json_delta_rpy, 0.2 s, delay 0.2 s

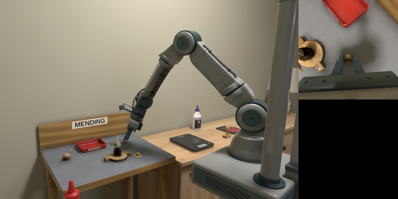R 595 212 46, 28 31 -91, 76 -65 1, 22. Base. Camera -327 861 462, 74 -65 -18, -66 -76 1

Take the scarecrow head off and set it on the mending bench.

{"arm": {"position": {"x": 0.4, "y": -0.6, "z": -6.3}, "grip": 0.17}}
